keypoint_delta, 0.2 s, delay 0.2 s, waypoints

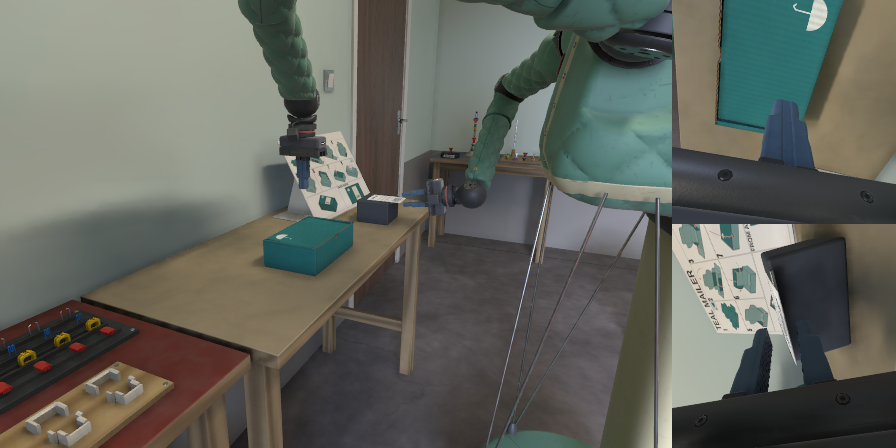R 233 341 1375, -90 17 39, 16 98 -7, 24. L -83 229 1084, 0 100 0, -91 0 42, 0. Base. Camera 1202, 0 30 96, 100 0 0

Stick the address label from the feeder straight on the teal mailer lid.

R490503503501499500500499501 L500501500495500502503500498 B500500500
